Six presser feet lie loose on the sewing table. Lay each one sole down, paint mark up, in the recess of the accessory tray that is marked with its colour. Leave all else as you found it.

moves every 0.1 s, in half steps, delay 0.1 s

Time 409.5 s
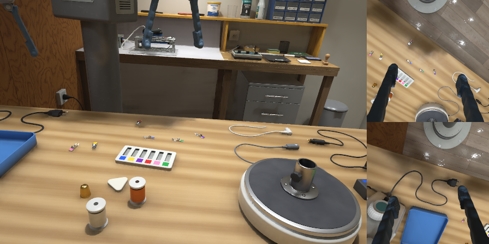C527 R386539409500600500591500541124e323486463 L496526406500600500591500541124e418490412

hold
L503506499502498501500
L506516496505496502460e508504497
L513532491511492505460e521512492
L523548484516488507460e534518487
L527562479519484511460e545518483
L530572476521482512460e555522481
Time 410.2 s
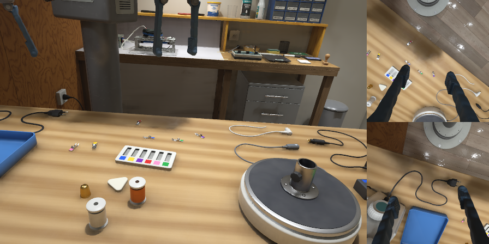C527 R386539409500600500591500541124e323486463 L498530404498600505590500544069e421492411

L532576477522480514472e560520479
L533578475522480514500e566516480
L533576475522480514500e573520480
L533576475522480514500e578520483
L533576475521480516500e583514483
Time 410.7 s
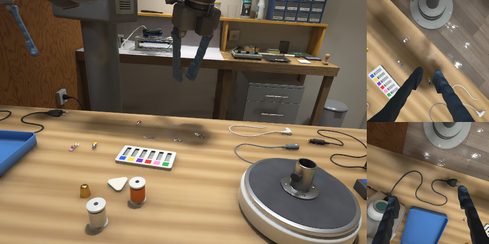C527 R386539409500600500591500541124e323486463 L504545399486597520583500556022e433495407

L534578474519480515500e590516486
L533578475519480517500e594514488
L533578475517480516500e598514492
L530576478515484516500e590522499
L523574484510486511500e576528506
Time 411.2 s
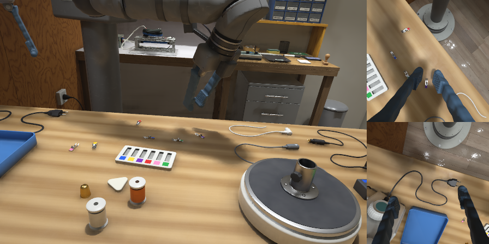C527 R386539409500600500591500541124e323486463 L512563394470589533573500568022e456499404

L514564489506492507500e551528508
L507552494e528522506
L503534497500498500500
hold
hold
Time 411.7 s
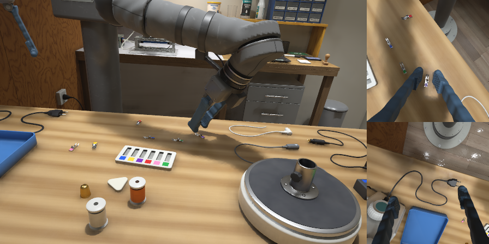C527 R386539409500600500591500541124e323486463 L514573392464586536570500571022e463503405

L500502500
hold
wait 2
L500506500
L502510501
L502514501
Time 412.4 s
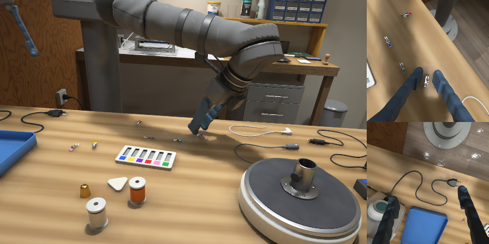C527 R386539409500600500591500541124e323486463 L514574392465587535570500571022e463503405

L502514501
L502514501
L502514501
L502514501
L500514500
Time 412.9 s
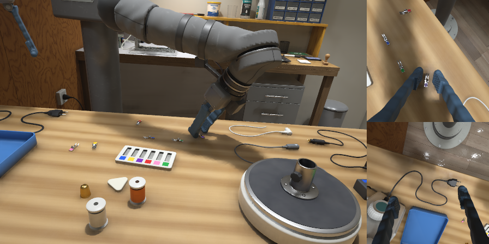C527 R386539409500600500591500541124e323486463 L514577392465587535570500571022e464506406

L500500500
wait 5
L500500500500500500490
hold
hold
hold
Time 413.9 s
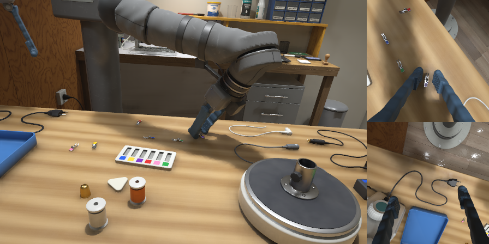C527 R386539409500600500591500541124e323486463 L514578392465587535570500571022e464506406

hold
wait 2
L500504500
L500510500500500500496
L500510500
hold
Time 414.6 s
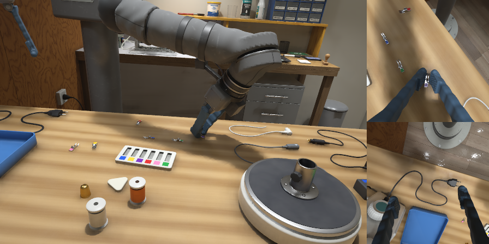C527 R386539409500600500591500541124e323486463 L514578392465587535570500571007e464507406

L500508500500500500497
hold
hold
L500508500
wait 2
L500500500
L498490499
L489478491500508500500
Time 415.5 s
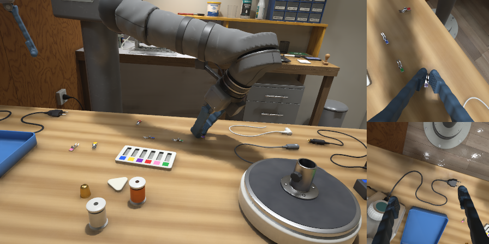C527 R386539409500600500591500541124e323486463 L515578392465587535570500571006e464507406

L477468483500520500500
L457466465500538500500
L441470451500552500500
L426478440500564500500
L421488433500570500500
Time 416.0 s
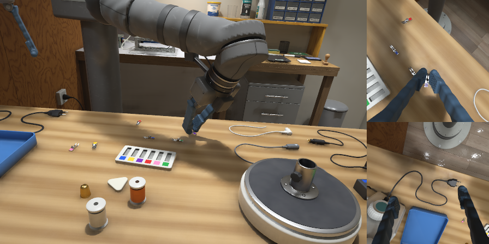C527 R386539409500600500591500541124e323486463 L507572387472587541583500555006e458502405

L419496432500572500500
L418500430500574500500
L418502430500572500500
L422506434500568500500
L435510444500556500500
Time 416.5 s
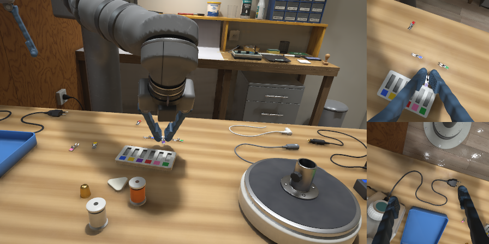C527 R386539409500600500591500541124e323486463 L491572373496587550600500508006e445501406

L453514459500542500500
L471514476498526499500
L486510487
L494506495
L498502499499500502500
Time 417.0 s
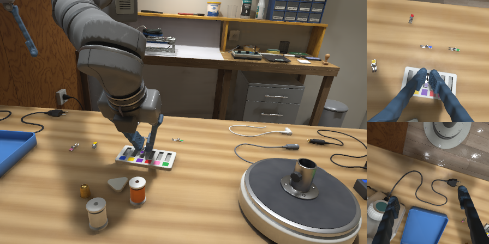C527 R386539409500600500591500541124e323486463 L483574366509587549599499484006e440502407

L500502500
hold
hold
hold
L500502500
L500504500
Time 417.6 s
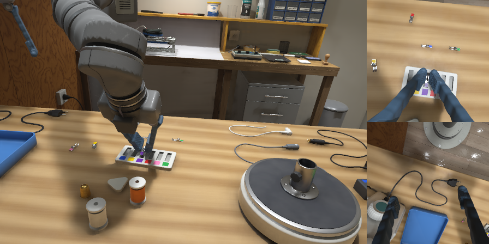C527 R386539409500600500591500541124e323486463 L483574366508587549599500484006e440502407

L500506500
L500506500
L500506500
hold
hold
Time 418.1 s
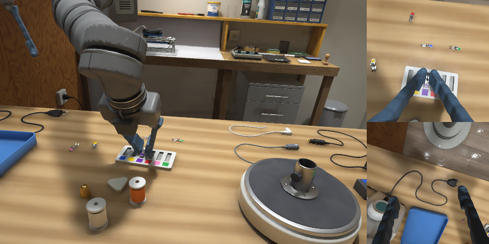C527 R386539409500600500591500541124e323486463 L483575366508587549599500484006e440502407

hold
L500500500500500500507
hold
hold
hold
hold
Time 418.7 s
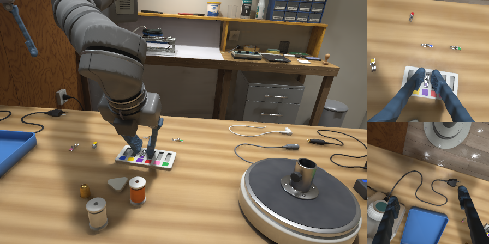C527 R386539409500600500591500541124e323486463 L483575366508587549599500484013e441503407

hold
L500496500
L497490501500500500504e492488499
L482486505500496500500e478484499
L460482510500490500500
L427484522500478500500
L397486532501470498500
